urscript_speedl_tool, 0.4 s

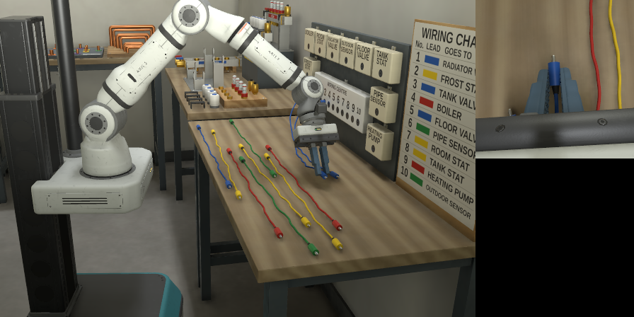R 223 481 1262, 14 82 -55, -97 0 -25, 12. Base. Camera 526, 0 33 94, 100 0 0

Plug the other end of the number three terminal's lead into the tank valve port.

speedl(in_tool([-0.108, -0.021, -0.189, 0.29, 0.01, -0.41]), a=5)
rq_move(254)
set_base([0.000, 0.000, 0.000])
